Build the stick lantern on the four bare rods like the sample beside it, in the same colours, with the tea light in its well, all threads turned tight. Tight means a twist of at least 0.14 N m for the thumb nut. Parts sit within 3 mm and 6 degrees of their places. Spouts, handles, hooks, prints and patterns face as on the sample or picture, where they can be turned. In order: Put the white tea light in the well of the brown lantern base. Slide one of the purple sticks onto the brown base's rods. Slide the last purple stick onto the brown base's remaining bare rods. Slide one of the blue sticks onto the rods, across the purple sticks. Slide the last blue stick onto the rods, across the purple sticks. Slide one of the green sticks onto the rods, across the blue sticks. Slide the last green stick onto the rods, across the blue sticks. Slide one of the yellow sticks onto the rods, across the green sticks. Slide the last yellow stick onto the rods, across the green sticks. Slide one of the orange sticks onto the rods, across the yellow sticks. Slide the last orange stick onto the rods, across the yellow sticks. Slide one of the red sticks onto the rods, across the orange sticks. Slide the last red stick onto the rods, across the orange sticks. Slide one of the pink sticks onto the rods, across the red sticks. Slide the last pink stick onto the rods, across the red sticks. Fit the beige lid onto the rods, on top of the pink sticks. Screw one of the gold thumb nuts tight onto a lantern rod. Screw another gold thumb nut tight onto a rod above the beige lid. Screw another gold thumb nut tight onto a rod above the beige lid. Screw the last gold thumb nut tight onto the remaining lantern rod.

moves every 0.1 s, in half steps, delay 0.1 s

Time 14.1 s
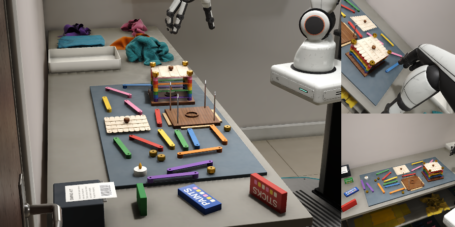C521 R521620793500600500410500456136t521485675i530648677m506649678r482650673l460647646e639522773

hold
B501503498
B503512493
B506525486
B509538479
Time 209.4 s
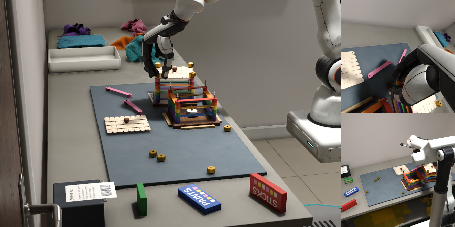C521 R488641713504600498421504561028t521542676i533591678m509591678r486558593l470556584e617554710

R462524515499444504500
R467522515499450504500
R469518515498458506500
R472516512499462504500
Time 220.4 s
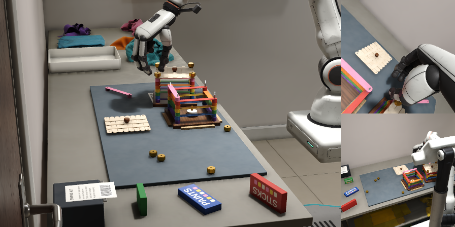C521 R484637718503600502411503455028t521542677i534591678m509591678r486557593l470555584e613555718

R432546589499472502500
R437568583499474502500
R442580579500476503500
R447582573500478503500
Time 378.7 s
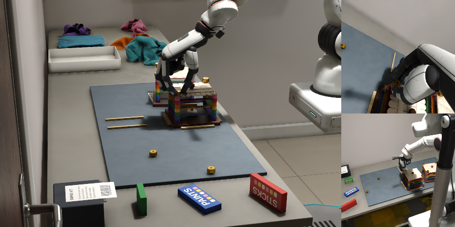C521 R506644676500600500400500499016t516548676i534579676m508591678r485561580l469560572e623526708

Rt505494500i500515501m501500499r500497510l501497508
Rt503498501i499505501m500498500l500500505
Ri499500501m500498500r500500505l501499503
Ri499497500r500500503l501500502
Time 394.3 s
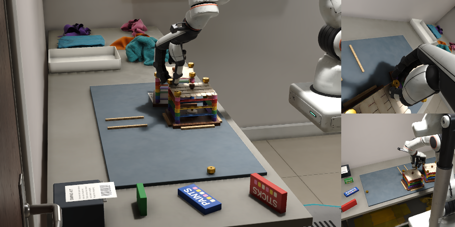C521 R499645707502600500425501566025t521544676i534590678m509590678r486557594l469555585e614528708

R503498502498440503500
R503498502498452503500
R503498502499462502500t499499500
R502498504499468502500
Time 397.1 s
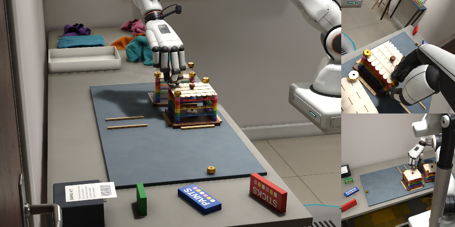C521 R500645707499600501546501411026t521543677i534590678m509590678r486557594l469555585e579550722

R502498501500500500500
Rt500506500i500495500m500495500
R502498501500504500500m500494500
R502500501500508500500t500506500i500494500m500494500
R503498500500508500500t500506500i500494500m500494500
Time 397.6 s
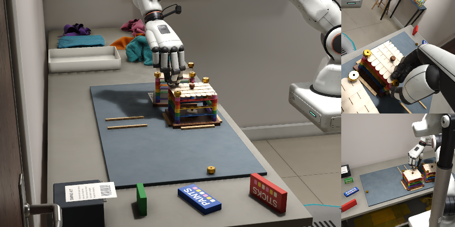C521 R500645708500600501545501411018t521547677i534586678m509586678r486557594l469555585e579550722

R503498500500508500500t500501499i500494499m500499499
R503500502500508500500t501506498i499498499m500497498r500500499
R503500502500508500500t501513496i499496498m500494497r500500496l501501497
R502498501500512500500t502519494i498494497m500491496l501501496
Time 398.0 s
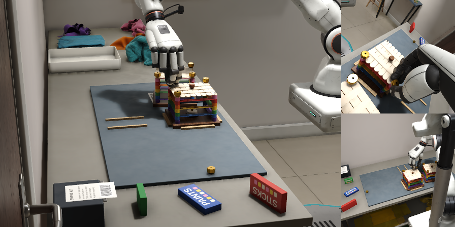C521 R500645707500600501539501408014t521548677i534582678m509584678r486557594l469555585e580549722

R503498500499530502500i499493497m500491496r500500496
R503498500499562502500t503516495r500500496l501501496
R504496498500590500500t503517495r500500496
R504496498500600503500i498493498r500500496l501501497
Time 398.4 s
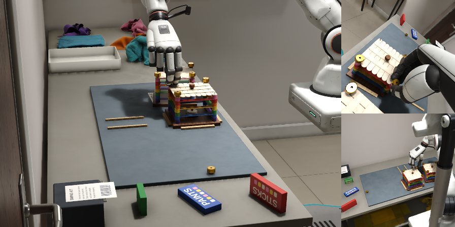C521 R500645708501600501515501401012t521550676i534582677m509583678r486557589l470556580e585544723

R504496498500604503500r499501496l500501497
R506496499500600503500r499501496l500501497
R504498498499594504500
R504498498501582506500r500501497l500501497
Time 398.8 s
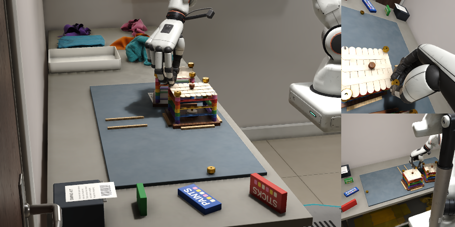C521 R500645707503600500444502417012t521550676i534583678m509583678r486558584l470558576e603532721

R503496500502572504500
R503498500503560502500
R503498500503550502500r500502498l500501499
R503498500502542501500
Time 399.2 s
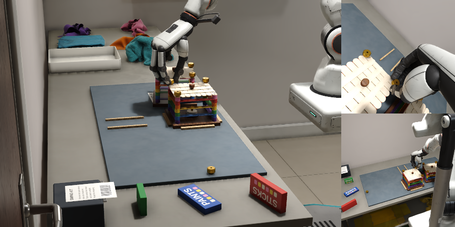C521 R500645707501600499409501459012t521550676i534583678m509583678r486559581l469559573e616527716

R501498498502536501500
R501498498502530501500
R501498498502526501500
R501498498502524501500
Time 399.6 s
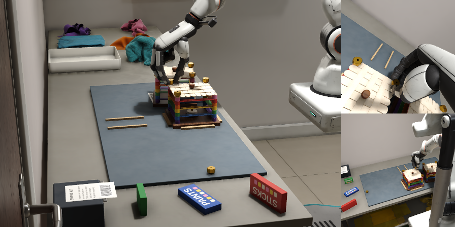C521 R500645707501600499401501487012t521550676i534583678m509584678r486560580l469560572e620526714

R501498498502522501500
R500498500500524500500
R502498501501526498500
R502498501503528500500
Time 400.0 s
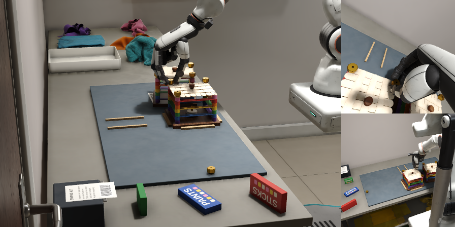C521 R500645707500600499400500505012t521550676i534583678m509584678r486560580l469560572e621526713

R500498500503530500500
R500498500500536500500
R500498500500546500500
R500498500500558500500
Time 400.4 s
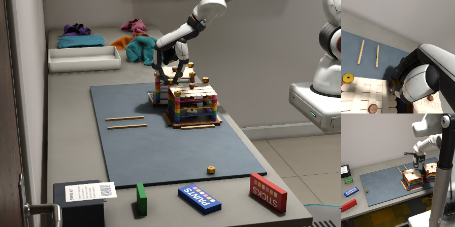C521 R500645707500600499404501528012t521550676i534583678m509584678r486560580l469560572e621526712

R500498500503570500500
R500498500503582500500
R499498502501592498500
R499498502501598498500
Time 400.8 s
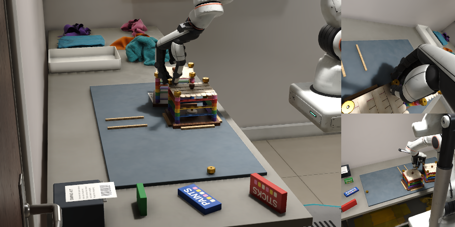C521 R500645706499600499430500571012t521550676i534583678m509583678r486560580l469560572e615528707

R499498502501600498500
R500498500501602498500
R502498501500604497500
R502498501500608497500
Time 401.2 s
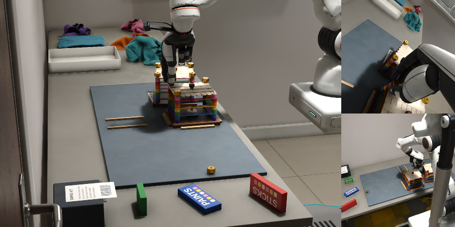C521 R499645707498600500496500600012t521550677i534583678m509584678r486560580l469560572e597536701

R500500503498608496500
R500500503497610498500
R502500504497614498500
R503502502497616498500
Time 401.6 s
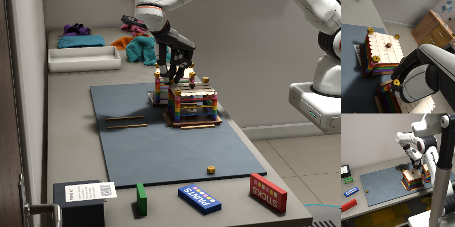C521 R499644707498600501570500572012t521550676i534583678m509584678r486560580l469560572e578551700

R502502501496616499500
R503500502496608499500
R503498502496596499500
R503498502496586502500
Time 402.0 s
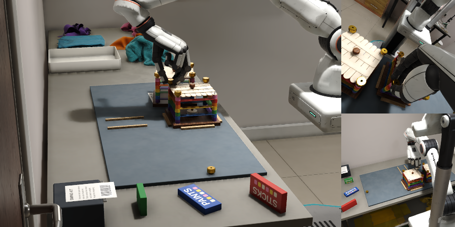C521 R500645707499600502600501495012t521550677i533582678m509584678r486560580l469560572e568562709

R504498501496580502500
R504498501496564502500
R502498501494534501500t505518494r499501499
hold
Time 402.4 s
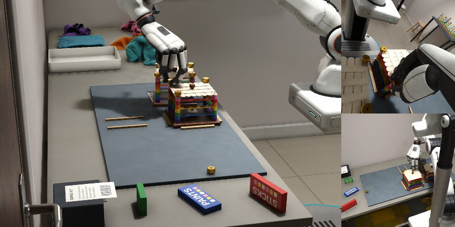C521 R500645708501600503581501441012t520550677i533582678m509583678r486560580l469560572e571559717

hold
hold
R503498500499496502500t502509497i499496498m500495498
R503498500499492502500t500501500i500499500m500499500
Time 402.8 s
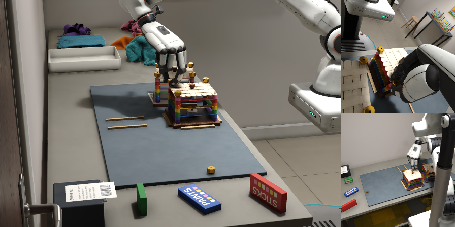C521 R500645708501600501578500438012t521550676i533582678m509584678r485561579l469560572e571558718

R503498500499490502500t500499500i500501500m500501500
R503498500497490500500t500499500i500502500m500502500
R502498501497486500500t500499500i500502500m500503500
R502498501500478500500t500498500i500503500m500503500
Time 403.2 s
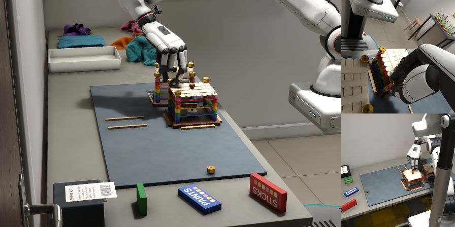C521 R500645708500600501582501443015t521548677i534584678m509585678r485561579l469560572e571558717

R501498498500456500500t501495500i500505500m500505500r500499502l500499502
R501500498500434500500t501496500m500505500r500497509l501497507
R501500498500416500500m500502500r500499507l501498505
R501500498501406498500r500499504l501498507
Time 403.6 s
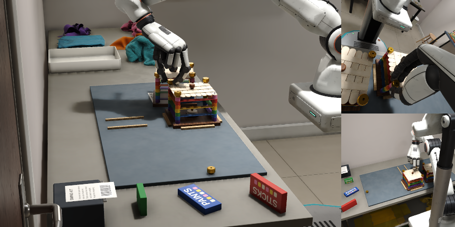C521 R500645708499600500596501471025t521544677i534588678m509590678r486559582l468558575e569561713

R501498496503398500500r500500503l500500504
R502498497503390500500l500500502
R504498498503386500500r500500503l501500502
R504498498503384500500r500500503
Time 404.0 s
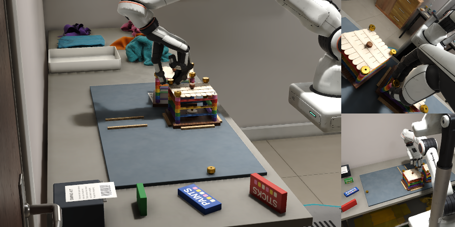C521 R499645707499600499590501545025t521543677i534589678m509590678r486558588l469557581e573557704

R502496497503386500500r500500503
R501496498502388501500r500500503l500499502
R503496500502394501500r500499502
R504498498500396503500r500499502l501499501
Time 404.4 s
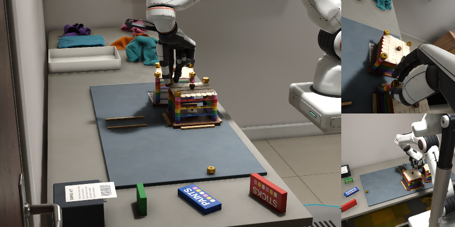C521 R499645707500600499525501597025t521543677i534589678m509590678r486558592l469556583e589542700

R504498498499398502500
R506498499499402502500l501500500
R506498499499402502500
R507498500499402502500
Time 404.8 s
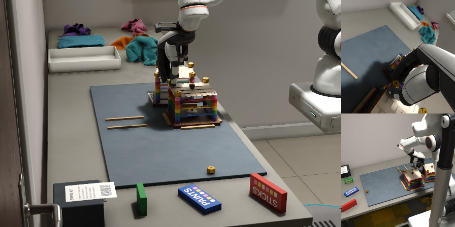C521 R499645707501600500451501587025t522543677i534589678m509590678r486557594l470556584e608531705

R507498500498412503500
R504498501498430503500t499500500
R503498502498444503500
R502498501498454503500
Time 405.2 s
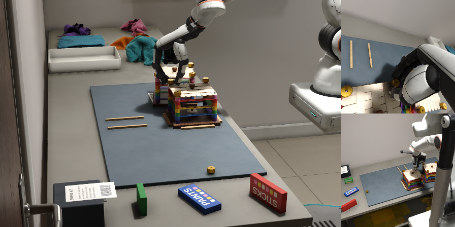C521 R500645706501600500408501540025t522543677i534589678m509590678r486557594l470556584e619526710

R503498502499464502500
R500496503497470500500
R500498503497472500500
R500498503499476502500
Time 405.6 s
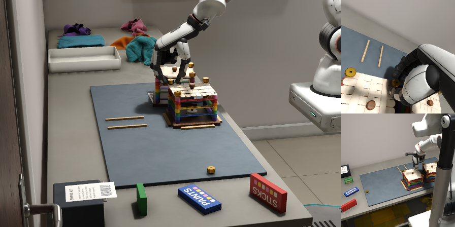C521 R500645707501600501401501511025t521543677i534589678m509590678r486557594l470556584e621526713

R502498501499476502500
R502498501497476500500
R502498501497476500500
R502498501499474502500
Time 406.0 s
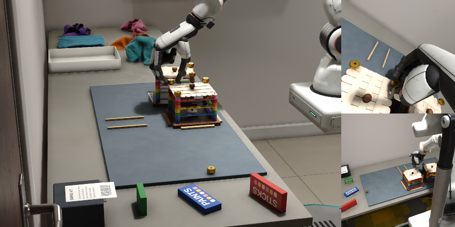C521 R500645707501600500400501492025t521543677i534589678m509590678r486557594l470556584e621526714

R502498501500470500500
R502498501500464500500
R500500500498458499500
R499498502497454500500
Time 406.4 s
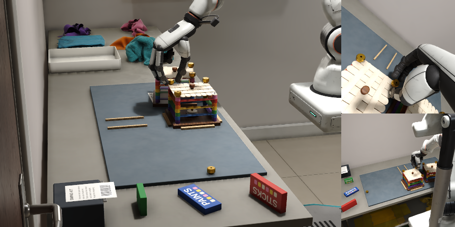C521 R500644707501600501405501470025t521543677i534589678m509590678r486557594l470556584e619526715

R500498503497446500500
R503500502500434500500
R503500502500422500500
R502500501498410499500
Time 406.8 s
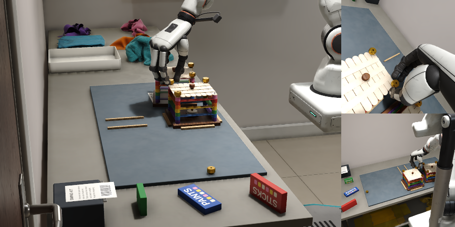C521 R500644707500600501425501434025t521543677i534589678m509590678r486557594l470556584e611529719

R500500503500402497500
R500502503501398496500
R502502504501398496500
R502502504501400496500
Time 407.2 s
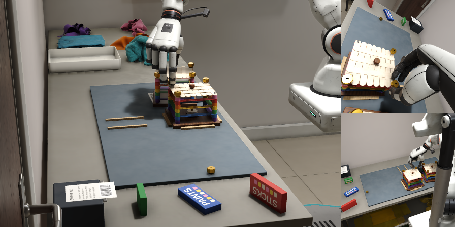C521 R500644707498600501486501401025t521543677i534589678m509590678r486557594l470556584e594538723

R502502504501410496500
R502502501502446494500
R502500501502480494500
R503500502
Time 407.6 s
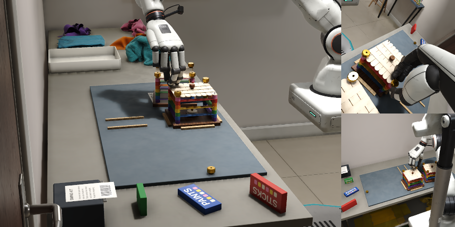C521 R500645707498600500545501411025t521543677i534589678m509590678r486557594l470556584e579549722

hold
hold
hold
R503498500
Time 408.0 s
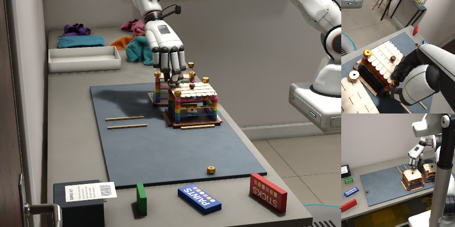C521 R500645708500600501546500411025t521543677i534589678m509590678r486557594l470556584e578550722

R504498498
hold
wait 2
R502498501500504500500t500505500i500496500m500495500
R500498503500508500500
